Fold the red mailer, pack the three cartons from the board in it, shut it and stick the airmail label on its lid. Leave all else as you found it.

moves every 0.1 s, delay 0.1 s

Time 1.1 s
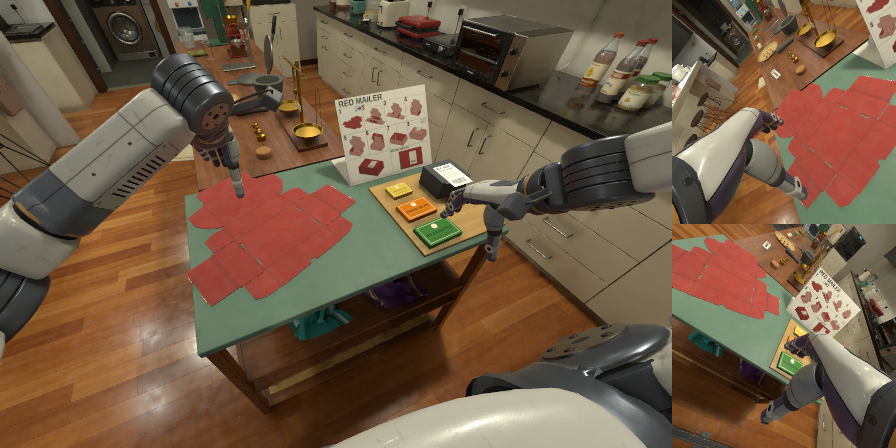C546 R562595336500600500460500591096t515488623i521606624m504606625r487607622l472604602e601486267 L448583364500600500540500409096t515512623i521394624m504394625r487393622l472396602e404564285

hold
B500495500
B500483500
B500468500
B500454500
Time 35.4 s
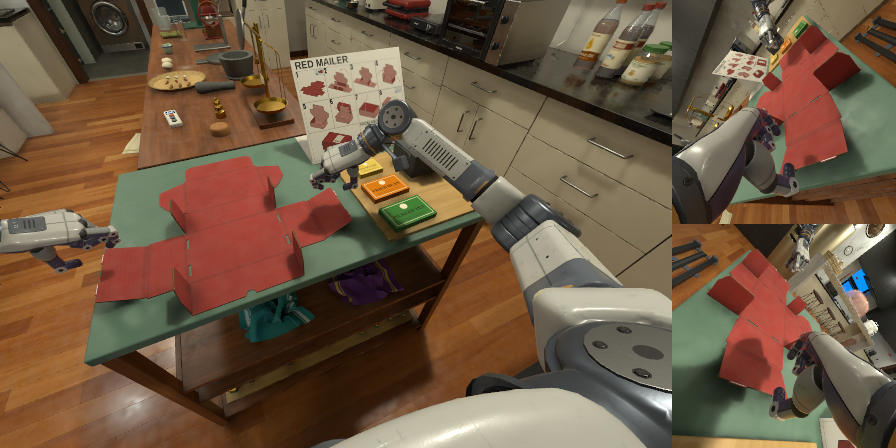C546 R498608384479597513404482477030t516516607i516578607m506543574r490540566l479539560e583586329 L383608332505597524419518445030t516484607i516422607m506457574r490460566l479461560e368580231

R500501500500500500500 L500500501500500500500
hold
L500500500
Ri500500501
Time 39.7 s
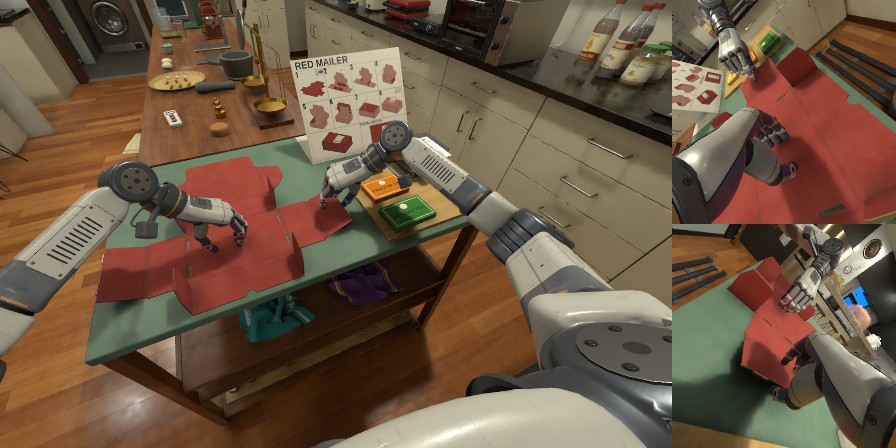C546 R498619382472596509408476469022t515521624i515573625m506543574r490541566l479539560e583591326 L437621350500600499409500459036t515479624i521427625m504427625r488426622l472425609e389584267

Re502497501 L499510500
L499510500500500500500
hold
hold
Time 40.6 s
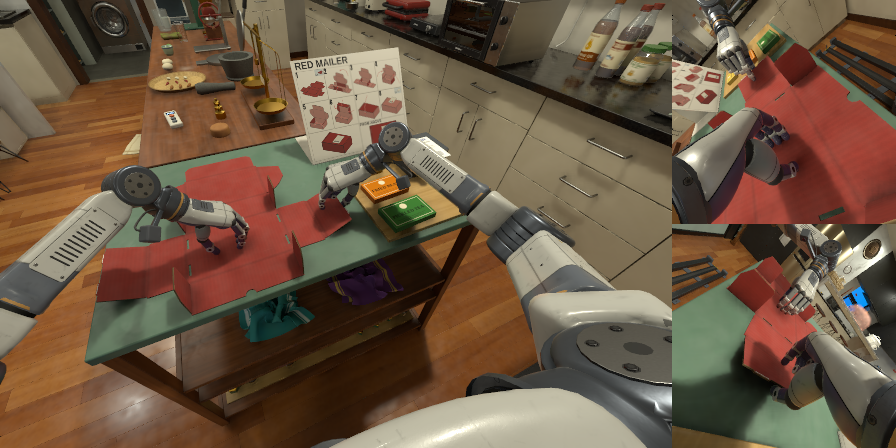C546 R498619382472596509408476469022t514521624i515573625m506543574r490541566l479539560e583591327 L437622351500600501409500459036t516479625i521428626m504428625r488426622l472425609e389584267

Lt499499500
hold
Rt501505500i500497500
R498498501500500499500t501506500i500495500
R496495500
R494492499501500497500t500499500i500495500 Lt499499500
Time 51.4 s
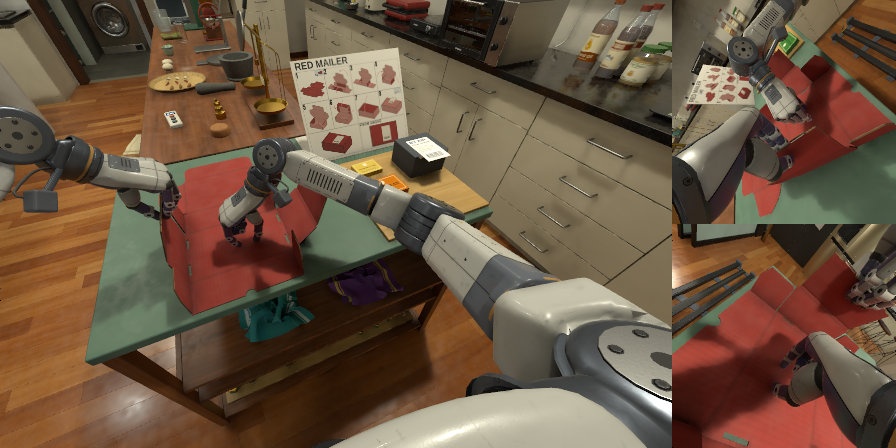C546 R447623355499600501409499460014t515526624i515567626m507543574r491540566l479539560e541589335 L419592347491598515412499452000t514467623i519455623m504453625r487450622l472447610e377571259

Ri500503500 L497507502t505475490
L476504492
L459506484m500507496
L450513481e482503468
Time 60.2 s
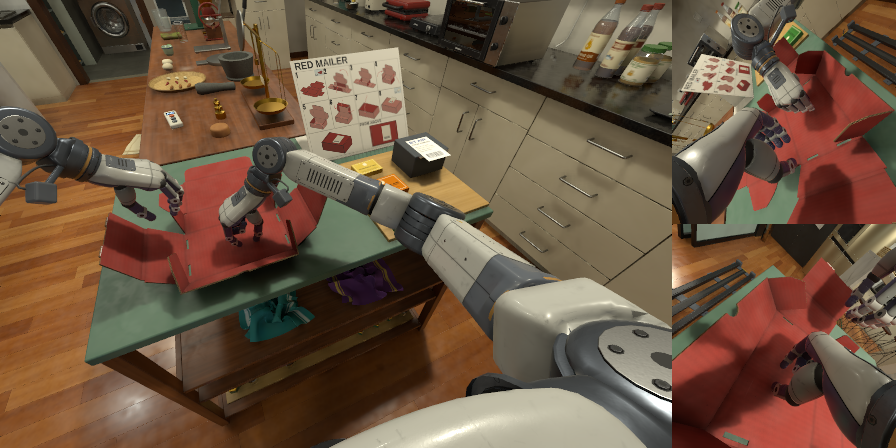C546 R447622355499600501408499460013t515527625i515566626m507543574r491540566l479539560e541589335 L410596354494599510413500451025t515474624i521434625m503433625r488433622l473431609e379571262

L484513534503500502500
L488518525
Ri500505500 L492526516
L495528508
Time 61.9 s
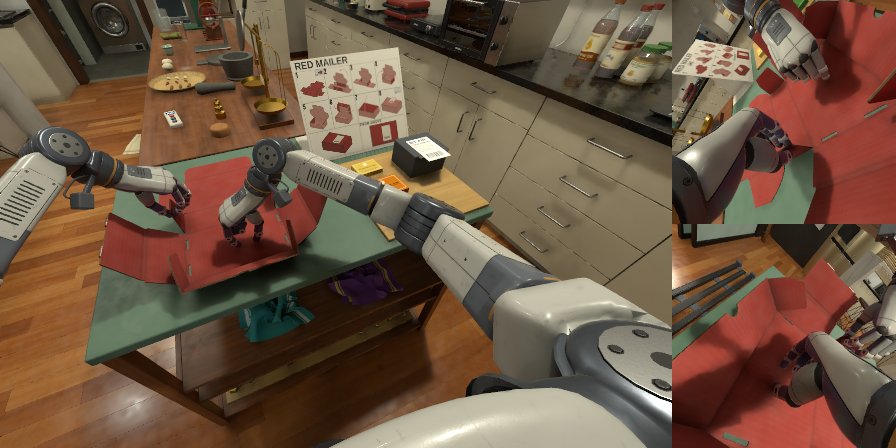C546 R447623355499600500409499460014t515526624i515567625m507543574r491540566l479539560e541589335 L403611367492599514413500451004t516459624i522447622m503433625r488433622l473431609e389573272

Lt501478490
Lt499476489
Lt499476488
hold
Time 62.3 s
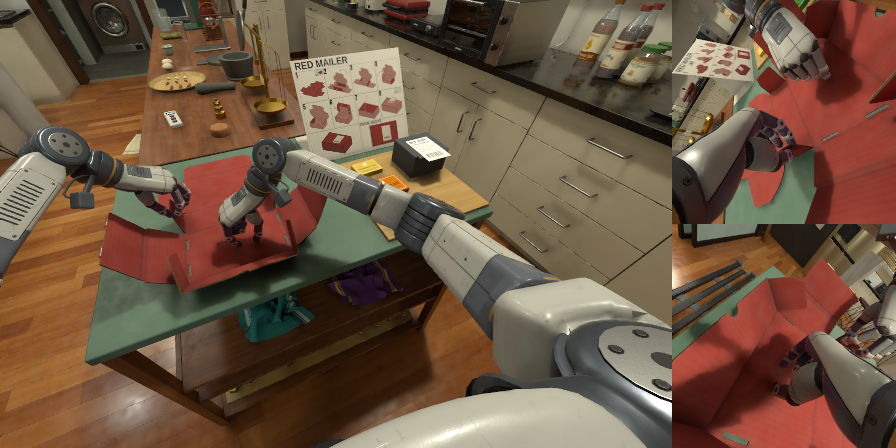C546 R447622355499600501409500460014t515527625i515567626m507543574r491540566l479539560e541589335 L403611367492599514413500451003t518459624i528448622m503433625r488433622l473431609e389573272

Ri499502500
hold
L501503499501501500500
Ri500502500 L502504496502501501500
L503504492502501501500
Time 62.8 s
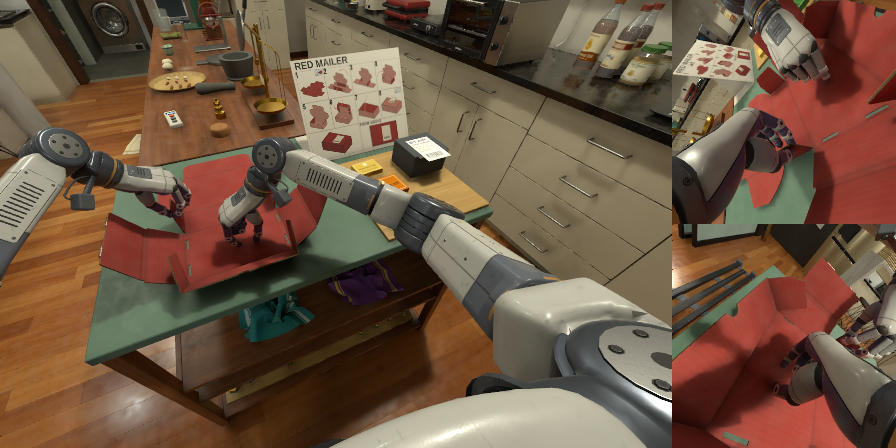C546 R447622355500600501409500460014t515527625i515568625m507543574r491540566l479539560e541588335 L404611367492599515413500451003t517459624i528448622m503433625r488433622l473431609e389574272

Ri500501501 L505503489502501501500e488506484
Rt501499500 L506503487503500502500e485504482
L507504486503501502500
L508505485503501502500
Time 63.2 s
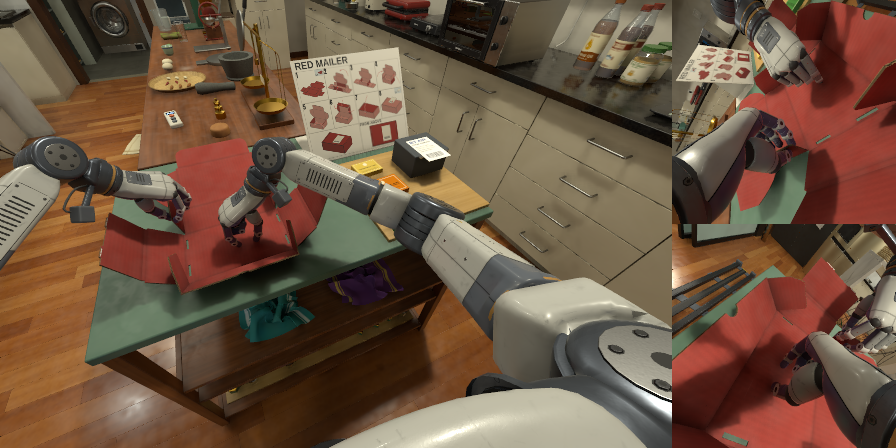C546 R447623355499600500409500460014t515526625i515567626m507543574r491540566l479539560e541588335 L405610363489597520413500450002t514458623i528448622m503433625r488433622l473431609e384576266

Ri499502500 L508507484504501502500
L508509484504501502500
L508511484503501502500
L509513485503501502500
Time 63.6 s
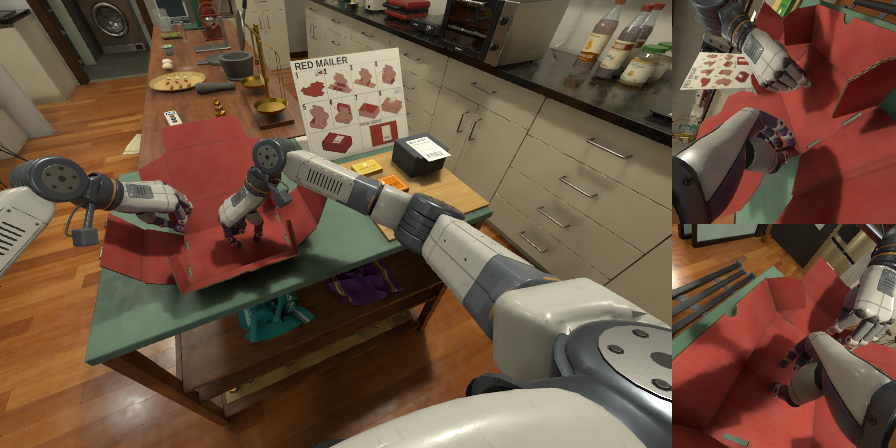C546 R447623355499600500409499459014t515526624i515567626m507543574r491540566l479539560e541589335 L408612357485595527413500450002t511457623i528447622m503433625r488433622l473431609e379579257

Rt501501500 L509515486503501502500
L508517487503502502500
L506519489503502502500
L506520492503501502500
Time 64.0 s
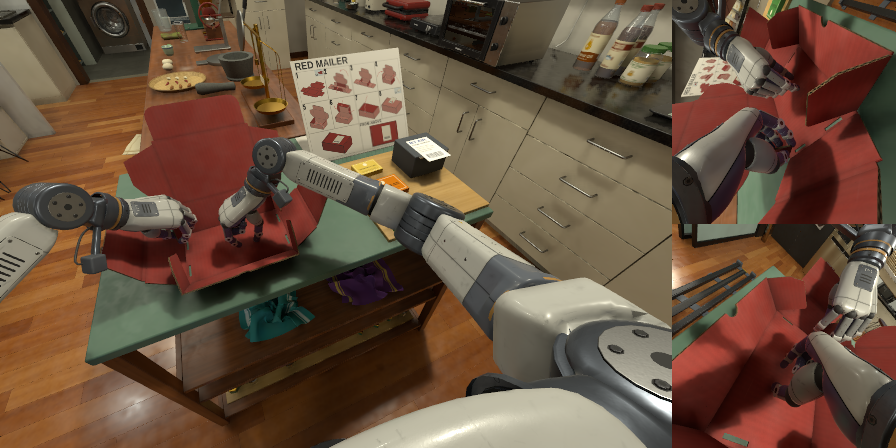C546 R447623355499600500409499459014t515526624i515567625m507543574r491540566l479539560e541589335 L411617351482593533413500450000t509455622i528448622m503433625r488433622l473431609e376583250

L503515496503500502500t502506503
L501510498t500513506
Rt501501500 Lt500511505
hold
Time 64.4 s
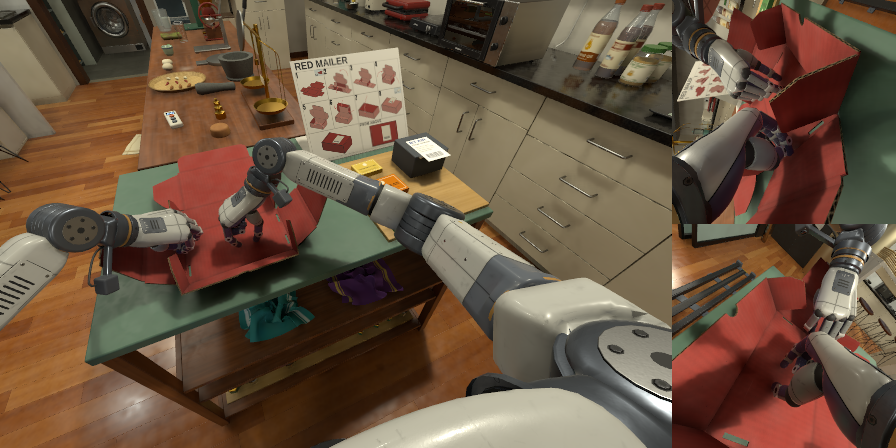C546 R447623355499600500409499459014t515526624i515567625m507543574r491540566l479539560e541589335 L412622349480591535413500451000t513446619i521460616m503433625r488432622l473431609e375586246

hold
L498487503t502513505i500499501m501505500r500505500l499504500
L498473505t503530506i503480509m501494500r500494500l499494500
Rt502502500 L496464509499500499500t502531505i502471509m500490500r500491500l500491500
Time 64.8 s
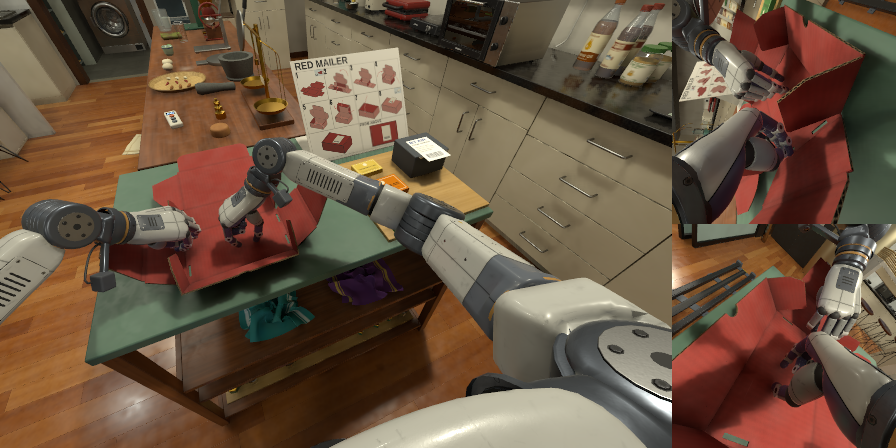C546 R447623355499600500409499459014t515526624i515567625m507543574r491540566l479539560e541589335 L412618349480591536413500451000t512449620i521459617m504435626r488435622l472432609e375585246

L493463514497500499500t503528503i501469507
Ri500501500 L489465522496500498500i499482502m500496500
L487471528494500497500t500505500i498492501
L485479532493500496500
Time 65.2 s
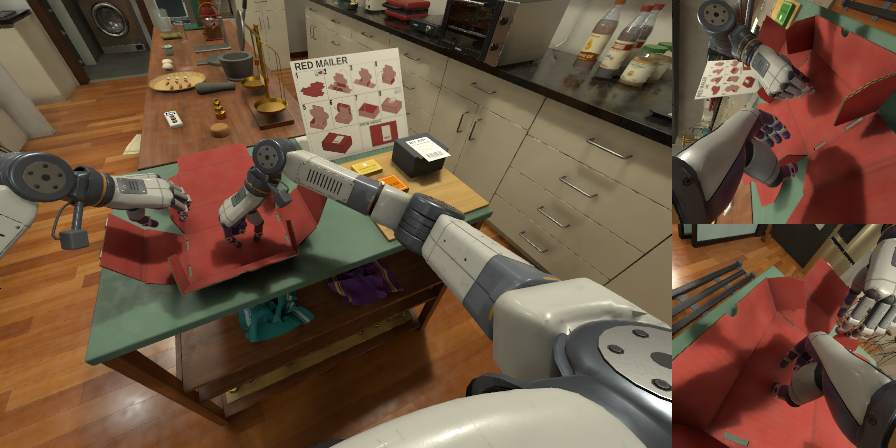C546 R447623355499600501409499459014t515526624i515567625m507543574r491540566l479539560e541589335 L408602356482593532413500451040t514481624i523426625m504425626r488425622l473423609e376578254

L484486533493500496500t501500501
Rt501502500 L485494531494500497500
Ri499500500 L488499526495500498500t501500500
L493502516
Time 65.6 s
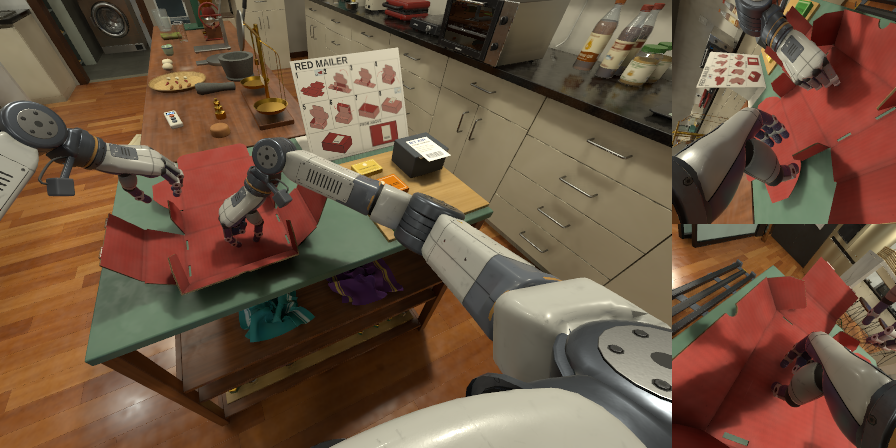C546 R447623355499600501409500460014t515527624i515568625m507543574r491540566l479539560e541589335 L403597368487597522413500451042t515481625i521424626m504425626r488425622l473423609e385570269

hold
L498502501500499500500
Ri500499500
L499502502
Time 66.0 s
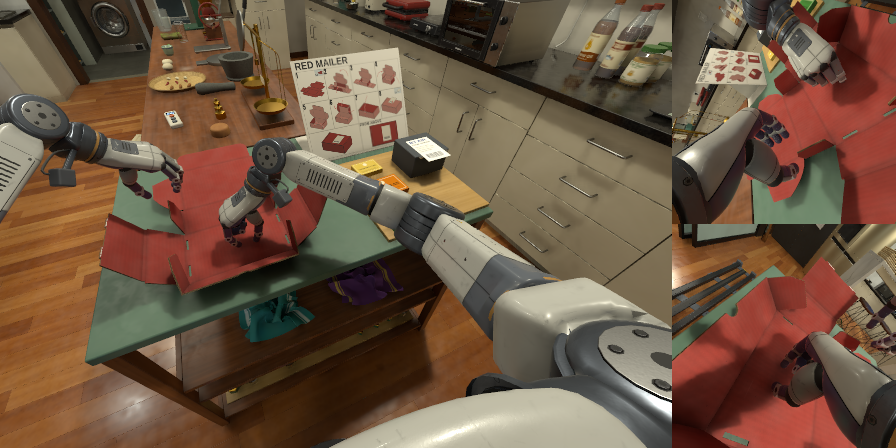C546 R448623355499600501409500459014t515527624i515567625m507543574r491540566l479539560e541589335 L402597370488597521413500451042t515482624i521424626m504425626r488425622l473423609e388567273

hold
Lt500503501i499496501m500504498r500501499
Lt500512501i498486501m500518487r500513494l501506499
Lt500522500i495477499m501530468r501530476l504525491
Ri500499501 Lt500525498i495477497m502524459r502532457l506538470
Ri500498501 Lt500518498i496485497m502511467r499517457l505528456
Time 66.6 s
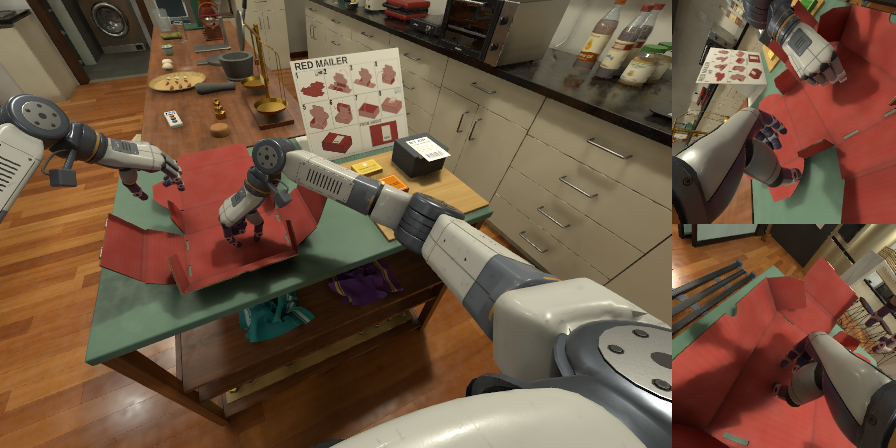C546 R447623355499600501409500460014t515527624i515567625m507543574r491540566l479539560e541589335 L402597371488597521413500451051t515494626i519409627m505446609r490442612l475434607e388568273

Lt500509498m501502483l501511465
Rt501503500 Lm500500493r501500492l500500483
Lr501500498l500499496
Lt500491501i500505502r501500496l501499497
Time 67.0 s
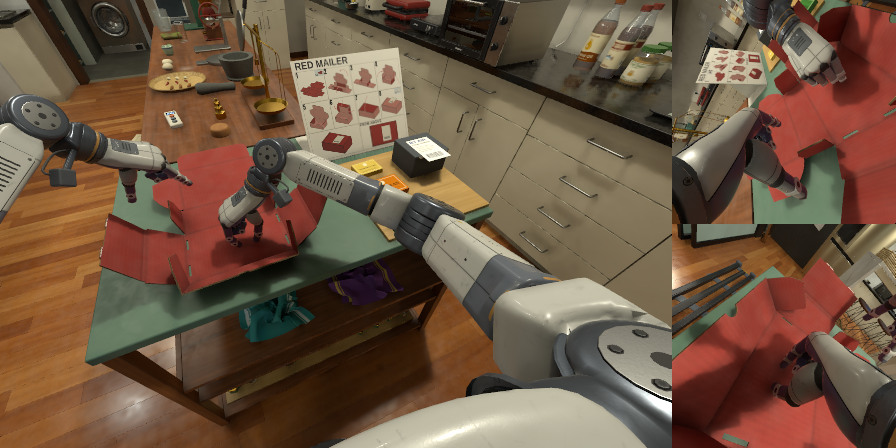C546 R447623355499600500409499460014t515526625i515566626m507543574r491540566l479539560e541589335 L402597371488597521413500451071t515512623i515394624m506457575r489460570l478462562e388568273

Rt501504500 L499504501t500484502i500511502
Ri500500499 L499506501t500485501i500511501r500500498
L499508502t500489500i500512500
L499508502t500490500i500510500
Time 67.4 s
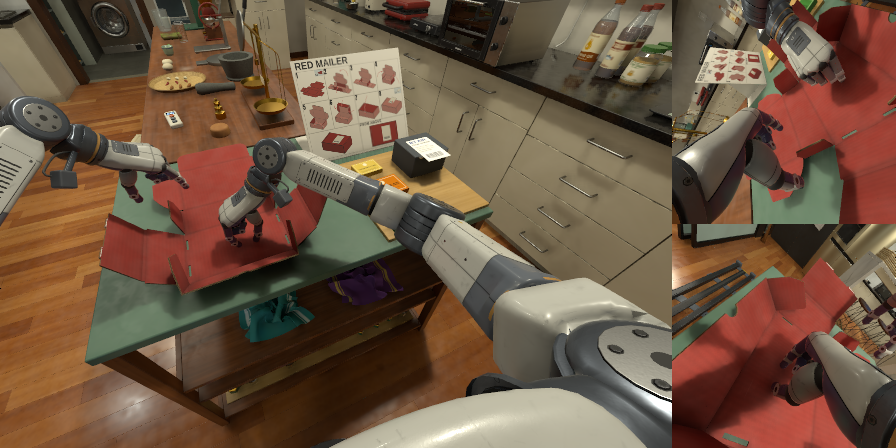C546 R447623355499600500409499460013t515527625i515567626m507543574r491540566l479539560e541589335 L402598370488597521413500451052t515498625i515405626m506456574r490460566l479461559e388568273

L500508502t500487500i500512500
L500508501t500488500i500511500e498500498
Rt501501499 L499509501t500491500i500511500
Rt500501499 L499509502t500492500i500512500
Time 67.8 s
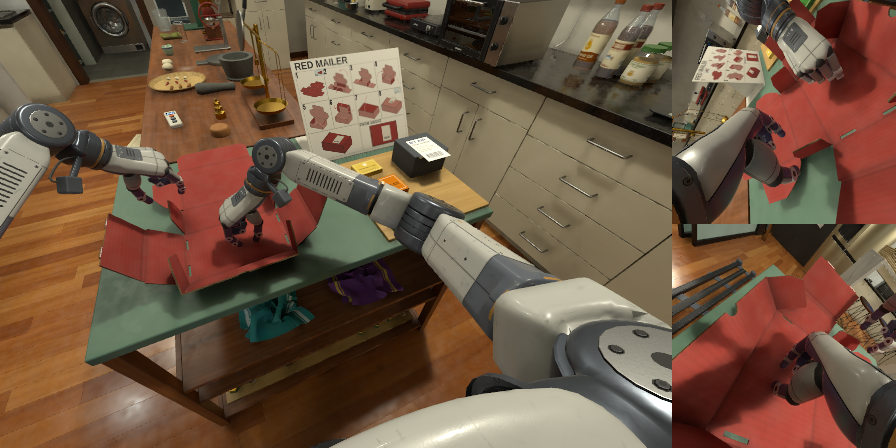C546 R448623355500600501408500460012t515528625i515566625m507543574r491540566l479539560e541588335 L402601370488597521413500451030t515483625i515420626m506456574r490460566l479461559e388569273

Ri499501500 L500509502t500491500i500512500
L500508501t500496499i500506499
Rt500502500 L499508501t501483495i502518495m500500498r500500498l500500498
Ri500502501 L499507501t500495499i500506499m500500499r500500499l500500501
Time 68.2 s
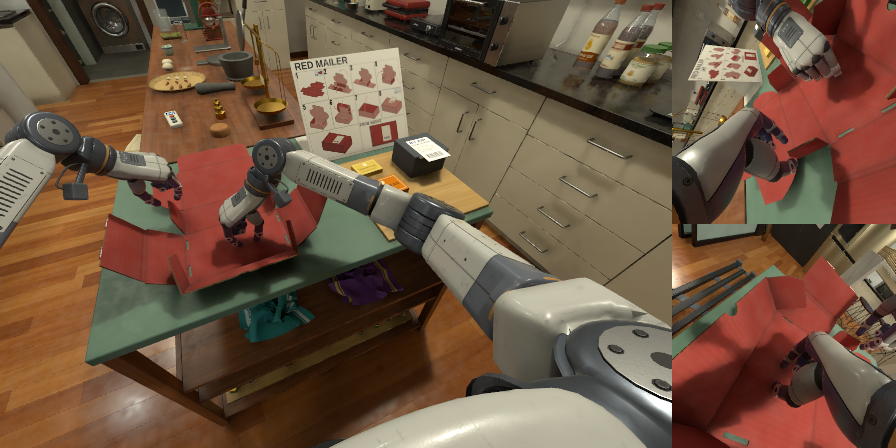C546 R447623355499600501408500460013t515527624i515566625m507543574r491540566l479539560e541589335 L402604370488597521413500451014t515474625i515433625m506457574r490460566l479461559e388570272

L500507502t501486496i502514496m500500498r500500498l500500499
Ri500503501 L499507502t500507502i499493502m500500501r500500501l500500501
L499507501t500507502
L499506501t499509503i498490503m500500502
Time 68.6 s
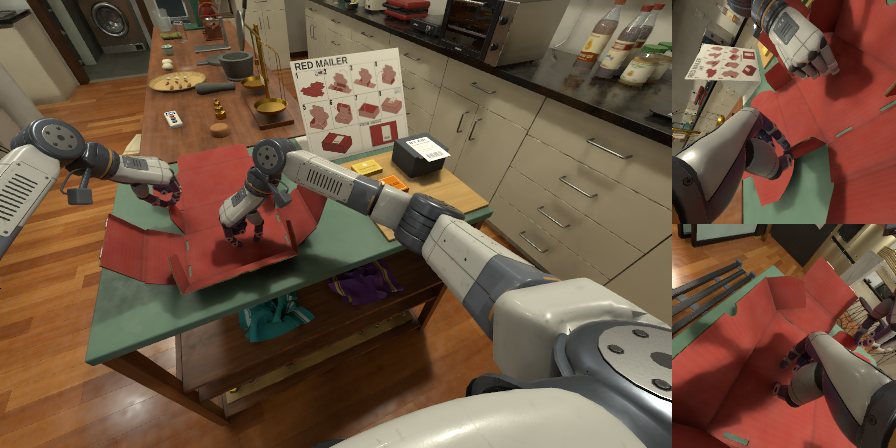C546 R447623355499600501408500460013t515527624i515565625m507543574r491540566l479539560e541589335 L402606371488597521413500451000t516463622i517445623m506457573r490460565l478461559e388572272

Rt500501501 L499505501i499496501
Ri499504501 L500506502t500501500
L500506502
Rt499500500 L499505501
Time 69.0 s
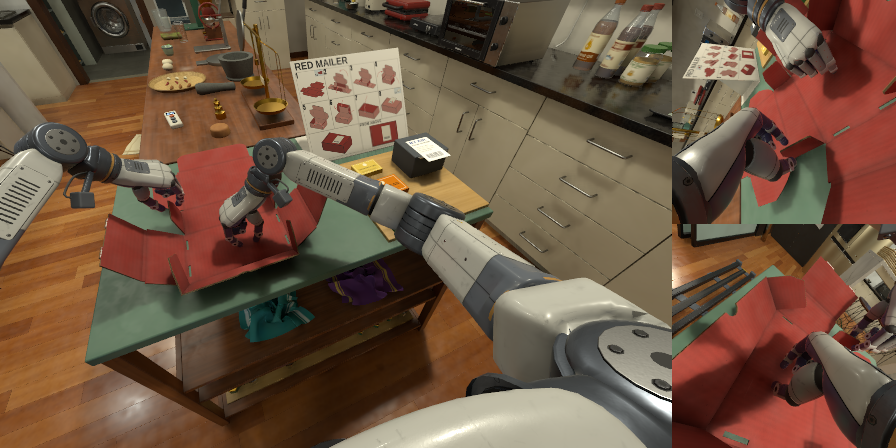C546 R448623355499600501408500460012t515528624i515566625m507543574r491540566l479539560e541589335 L402608370488597521413500451011t515472625i515435625m506456575r490460566l478461559e388572272

L499505501
hold
L499503502
hold
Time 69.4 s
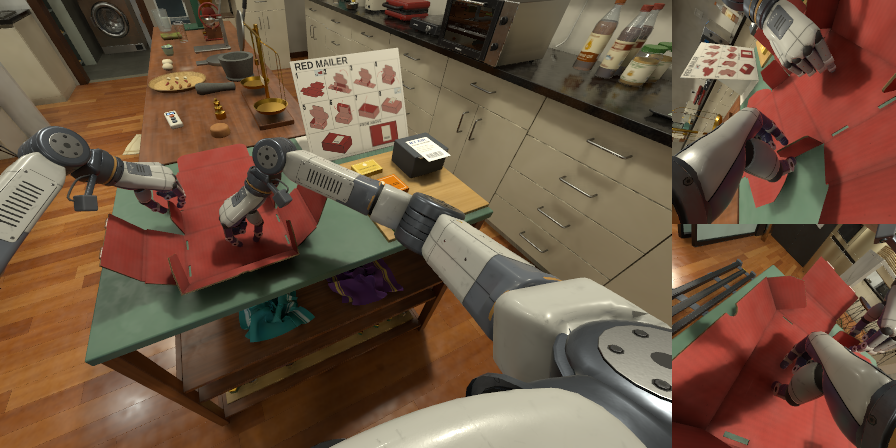C546 R448623355500600501408500460012t515528624i515566625m507543574r491540566l479539560e541589335 L402610370488597521413500451011t515472624i515435625m506456575r490460566l478461559e388573272

Rt499500500i499505501
hold
Rt499499500 Lt500495500i500505500
Ri500505501
Li501505500
Ri500506501 L499502501t500496500i501505500
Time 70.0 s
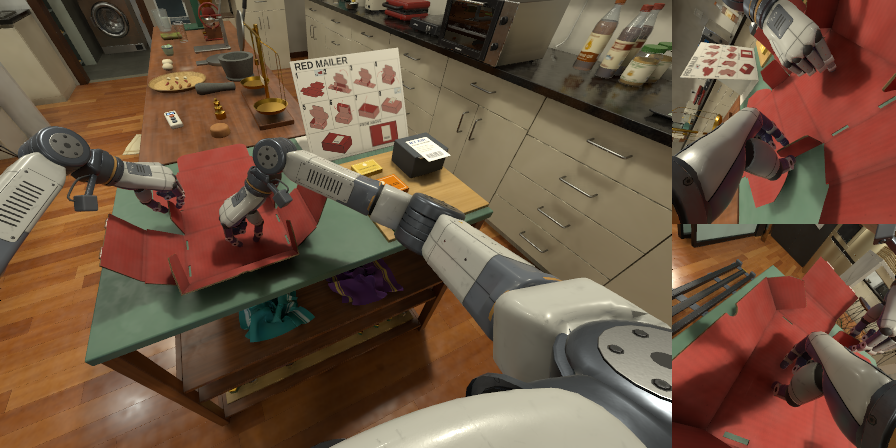C546 R448623355499600500408499460012t515527624i515566625m507543574r491540566l479539560e541589335 L402610371488597521413500451005t515468624i515439626m506457575r490460566l478461559e388573272

Lt500496500i501505500
Rt499499501 Lt500496500i500505500
Ri499506501 Lt500496500i500505500
Lt500496500i501505500
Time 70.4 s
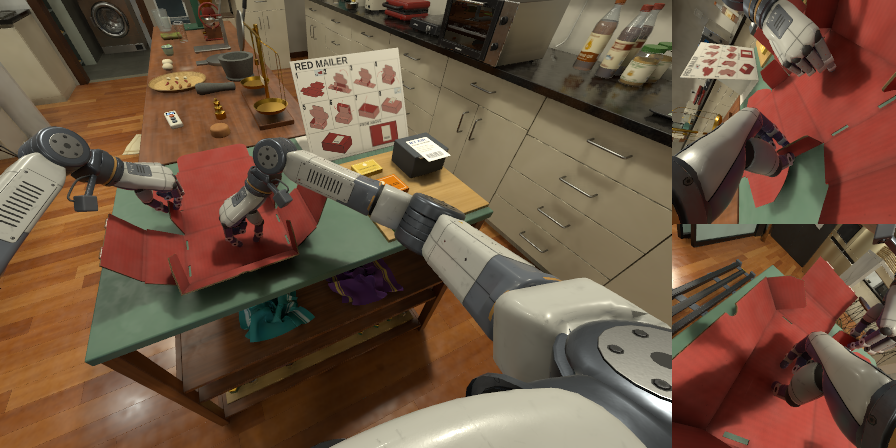C546 R448623355499600500408499460012t515527624i515566625m507543574r491540566l479539560e541589335 L402610370488597521413500451000t515463624i516445626m506457575r490460566l478461559e388573272

Ri499506501 Lt500496500i501503499
L500501501t501487495i503516494m500500498r500500499l501500499
L501500499501500500500t503472486i505527485m500500497r500500497l501500497
Rt498498500 L502499496t506460476i507535476m500500497
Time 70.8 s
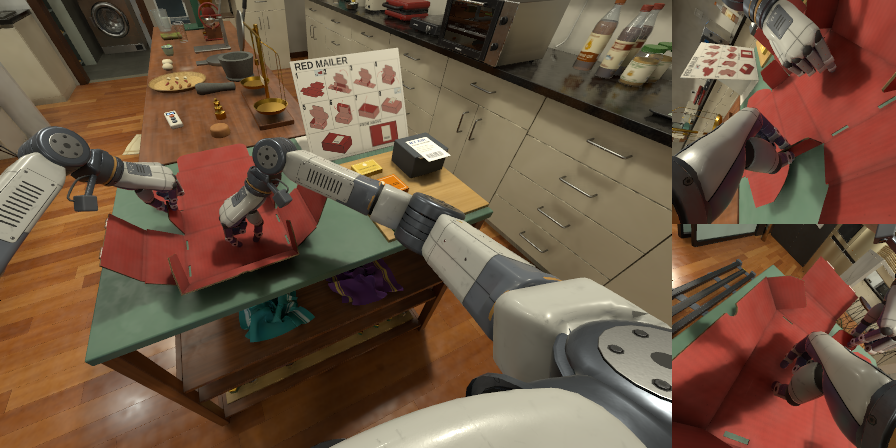C546 R448623355500600501408500460012t515528625i515567625m507543574r491540566l479539560e541589335 L402609370488597521413500451000t515463625i518449625m506457574r490460566l479461559e388573272

Rt498497500 L503498493502500501500i507534477m500500497r500500497l501500497
L504497489502500502500t506462478i508536476m500500497r500500497
L505497487502500502500t506463479m500500497l501499498
L506498485502500501500m500500497r500500497l500500498
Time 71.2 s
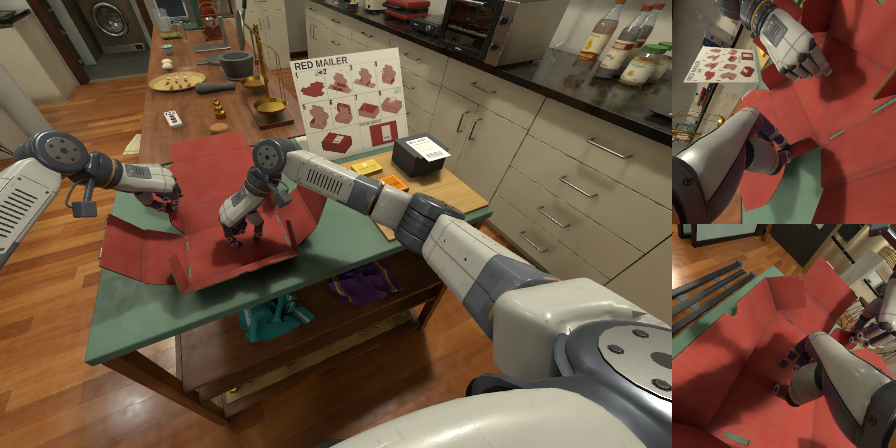C546 R448623355499600500408500460013t515527624i515566625m507543574r491540566l479539560e541589335 L404608367486596524413500451000t515460624i517449625m506456570r490460562l479461556e385575267

L507499484502501501500
L508501484502501501500m500500497r500499497l500500498
L508504485502500501500
Rt498497501i498506501 L508506484502500501500i508537477m500500497r500499498l500499498
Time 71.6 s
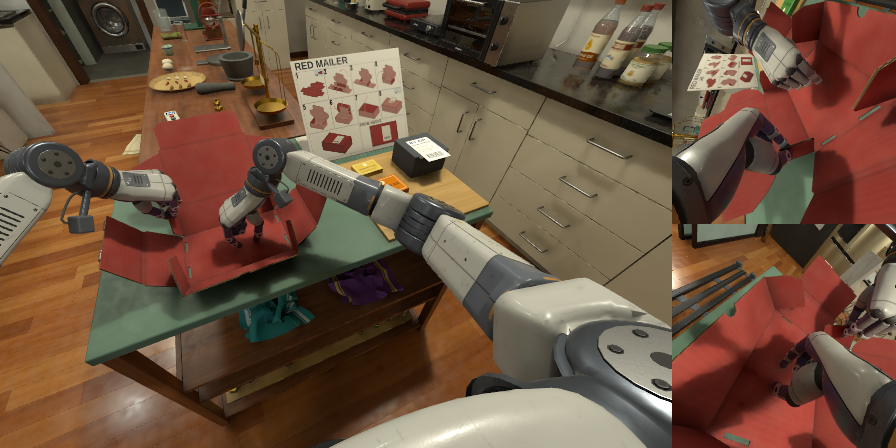C546 R448623355499600500409499460013t515527624i516567625m507543574r491540566l479539560e541589335 L407607361484594529413500451000t515460624i517449625m506456566r490460559l479461553e380578260

L508509484502500501500e490504482
L507512485502501501500
L507514486501501501500t508464479i509538475m500499499r500499499l500499499
L506516488501500501500
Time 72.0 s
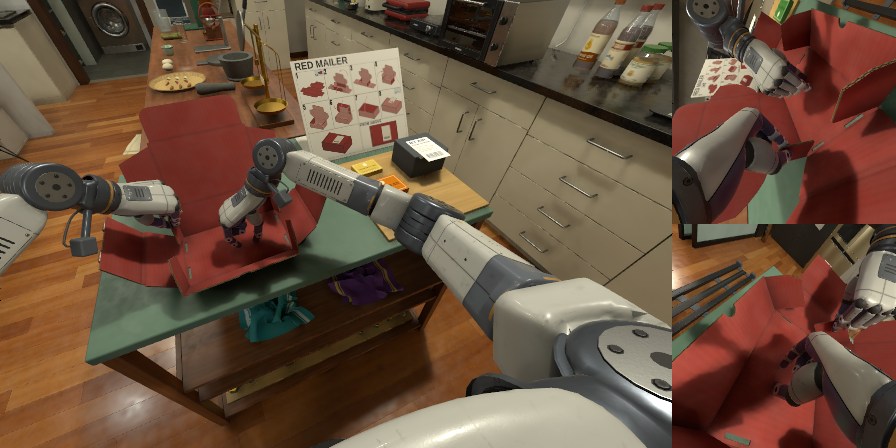C546 R447623355499600500409499460013t515528624i515567625m507543574r491540566l479539560e541589335 L409609354482592534413501451000t514459623i517448626m506456564r490459557l478460551e376579252

L504517490501500501500
L502515494r499499499l500499500
Rt499496501 L501512498
L500510501
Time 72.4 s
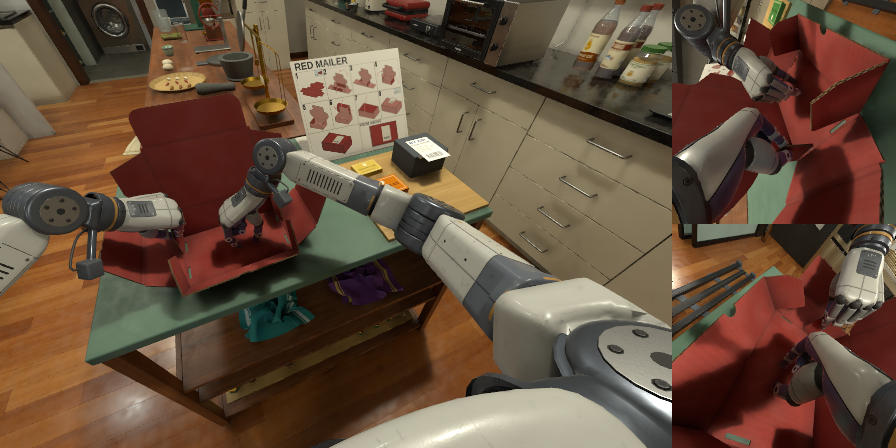C546 R447623355499600500409499460013t515528624i515567625m507543574r491540566l479539560e541589336 L412612350480591537413501451000t514460624i517449625m506455563r490458556l478458551e374582247

Rt499495501
hold
L498508502
R501508503
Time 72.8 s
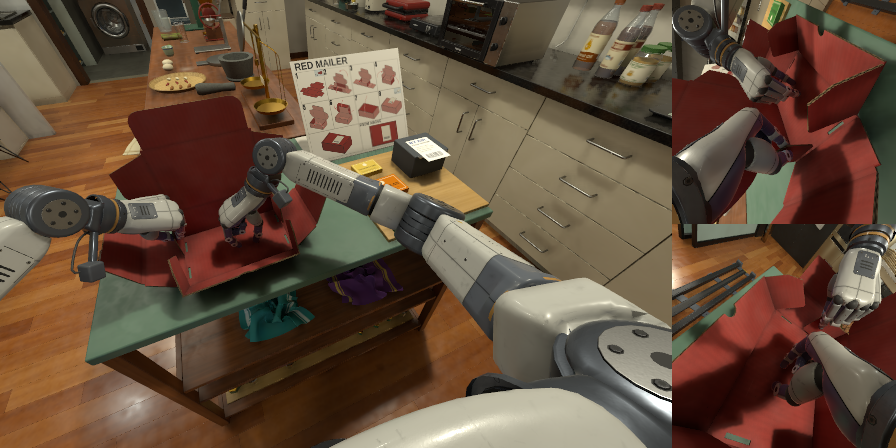C546 R447623355499600500409499460013t515528624i515567625m507543574r491540566l479539560e541589336 L412612350480591537413501451000t514460624i517449625m506455563r490457556l478458551e374582247

R500490503
R500468503t499494501i499505501
R499450501t501500500i500499500
R500447500t501503499i501496499
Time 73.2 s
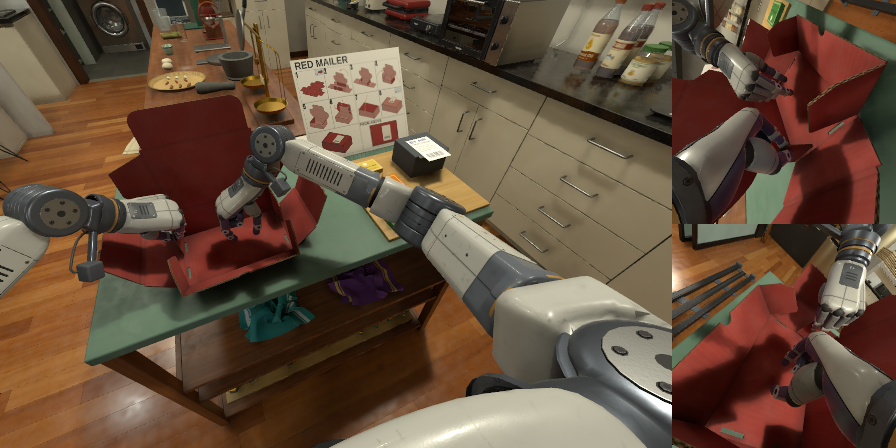C546 R448614355500600500408500460020t514523625i514572626m507543574r491540566l479539560e541586336 L412612349480591537413501451000t514460624i517449625m506455563r490457556l478458551e374582246

R503456501t501504499i501495499
R508465502499501500500e504481507
R518478502498506499500e518489505
R528488501496511499500 Lt509463479i509537477
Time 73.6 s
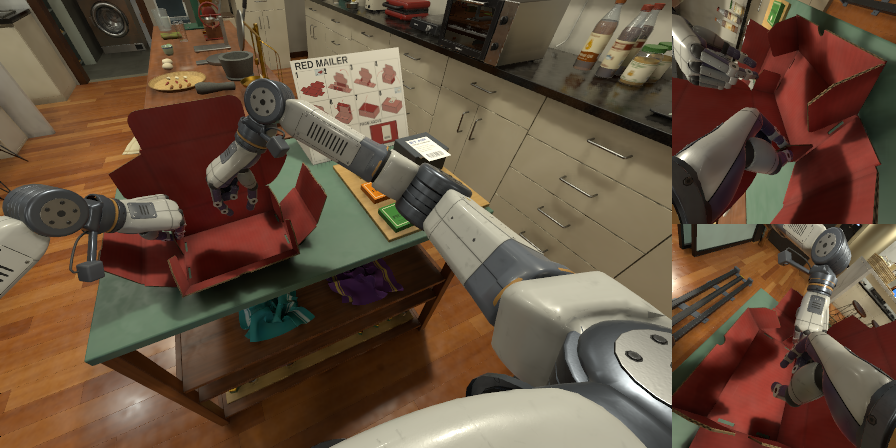C546 R451595355500600500408500461014t515527624i515567625m507543574r491540566l479539560e541577340 L412612349480591537413501451000t514460624i517449625m506455563r490457556l478458551e374582247

R537496501496514499500
R541501502496515499500
R538508502496514499500
R530514501496512499500
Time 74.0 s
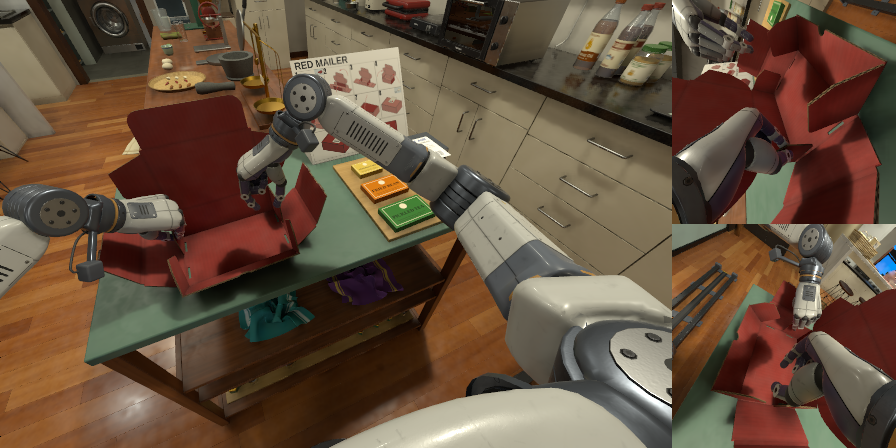C546 R466594355500600495402499481014t515527624i515567625m507543574r491540566l479539560e556578339 L412612349480591537413501451000t515459624i517448626m506455563r490457556l478458551e374582247

R518524501497507499500
R508530501
R502529501
R500524501
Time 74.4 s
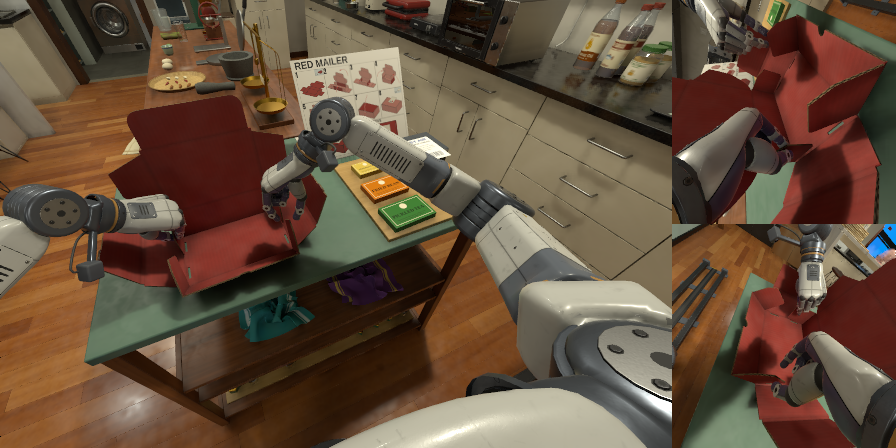C546 R474603355500600491401500490014t515527624i515567625m507543574r491540566l479539560e567583336 L412612349480591537413501451000t515459624i517448626m506455563r490457556l478458551e374582247

R499515502
hold
hold
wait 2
Rt500504500i500495500
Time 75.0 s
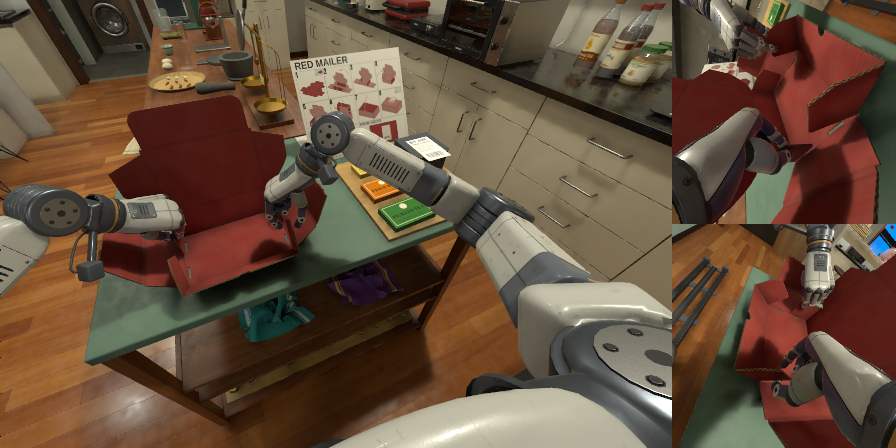C546 R474608355501600492401500490014t515527624i515567625m507543574r491540566l479539560e568586335 L412612349480591537413501451000t515459624i517448626m506455563r490457556l478458551e374582247

hold
Rt500504500i500495500
Rt500504500i501495500
Rt500504500i501495500
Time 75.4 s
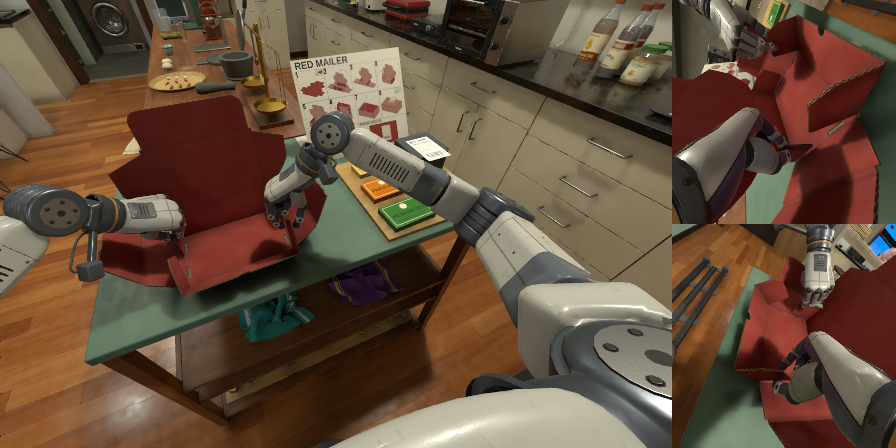C546 R474608355501600492401500490007t515531624i515562626m507543574r491540566l479539560e568586335 L412612349480591537413501451000t515459624i517448626m506455563r490457556l478458551e374582247

Rt500504500i501495500
Rt500504500i501495500
Rt499504500i500495500
Rt500504500i500495500
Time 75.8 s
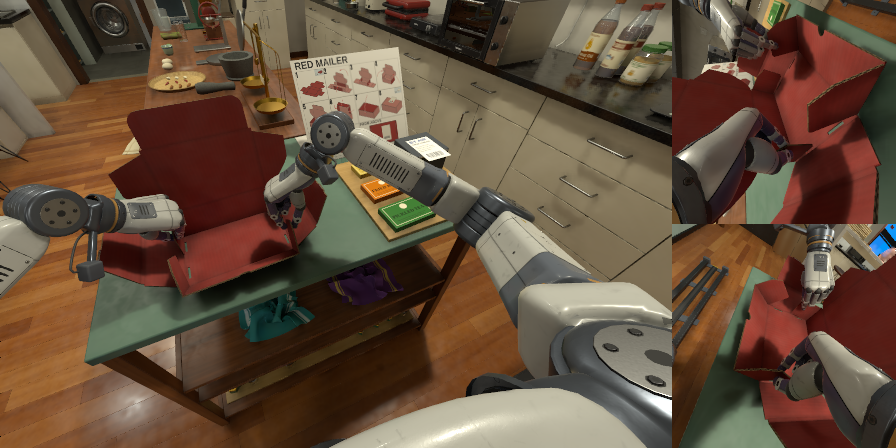C546 R474608355501600492401500490000t515536624i517555626m507543574r491540566l479539560e568586335 L412612349480591537413501451000t515459624i517449626m506455563r490457556l478458551e374582247

Rt500505500
Rt501505499i501494498
Rt502515494i503484493m500500498r499500498l500500498
Rt503524488i505475487m500500497r500500497l501500497
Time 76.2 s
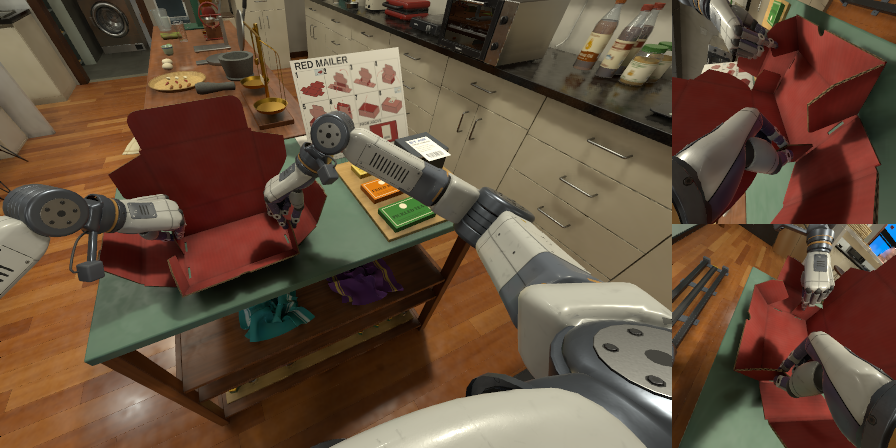C546 R474608355501600492401500489000t515538625i516552626m507543574r490540566l479539560e568586335 L412612349480591537413501451000t515459624i517449626m506455563r490457556l478458551e374582247

Rt503527487i505473486m500500497r500500497
Rt504527487m500500497r500500497l501501497
R497504505m500500497r500500497
R495508509i505474486m500500497r500500497l500500498
R494509511m500500497r500500497l500500498
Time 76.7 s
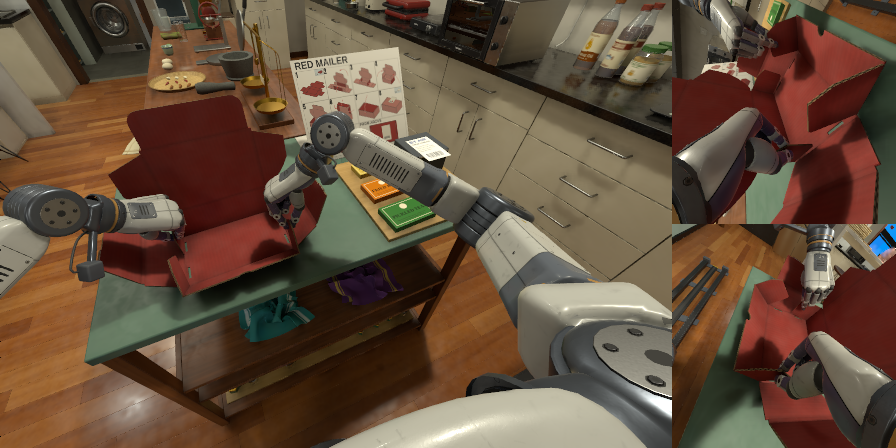C546 R473609356500600492401499490000t514539624i517551625m507544569r490540561l479540555e568586335 L412612349480591537413501451000t515459624i517448626m506455563r490457556l478458551e374582247

R494511512 Lt510464479i509537476
R494512512m500500497r500501498l500501498
R495513511
R495514510
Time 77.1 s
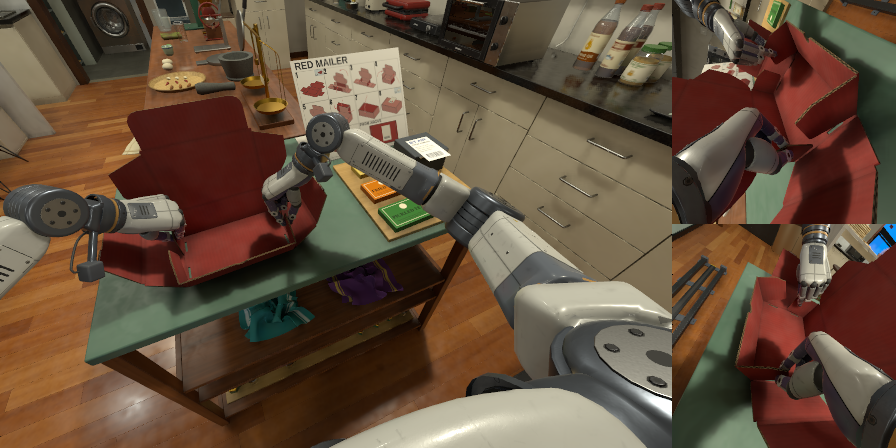C546 R471611360500600491401499490000t514540624i517551625m507544566r491540558l479540553e564586335 L412612349480591537413501451000t515460624i517449625m506455563r490457556l478458551e374582247

R495514510t506526488m500501498r499501499l500501499
R496515509
R496516508
R497514505t507526488r500501499
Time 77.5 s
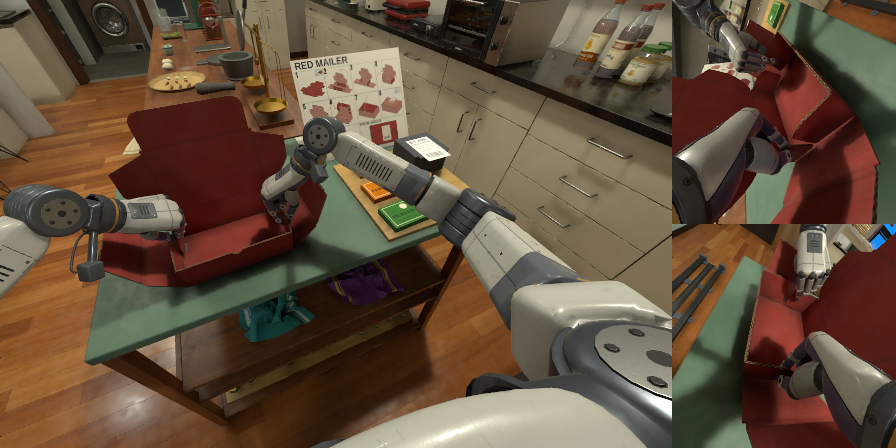C546 R469615364500600491401499490000t513540623i517550625m507544563r490541557l478541552e561587336 L412612349480591537413501451000t515460624i517449625m506455563r490457556l478458551e374582247

R499511503
R500510502
hold
hold
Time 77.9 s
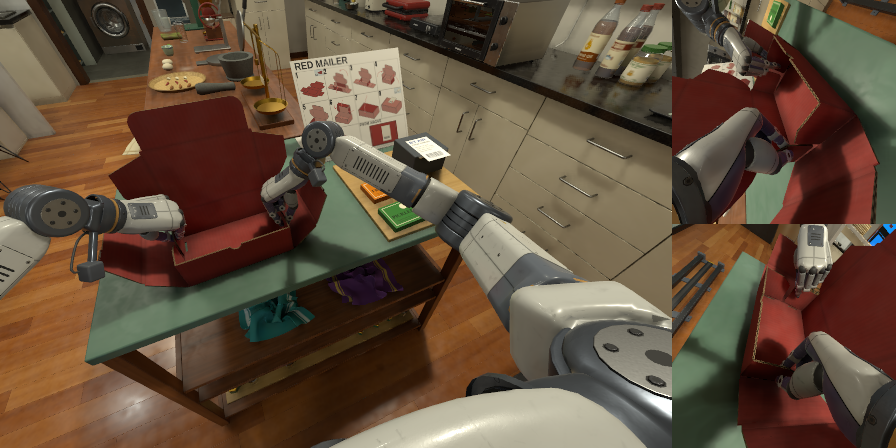C546 R468617365500600492401499490000t512540623i517550625m507545563r490542556l478541551e560588336 L412613350480591537413501451000t515460624i517449625m506455563r490457556l478458551e374582247

Rt509526488i505475487r500501500 L498504502t507471485i506529484
R500510502 L498501502t503490496i502510496
R500511502 L499500502t500501500i500499500
R501512501 L499497502t500503500i499497500
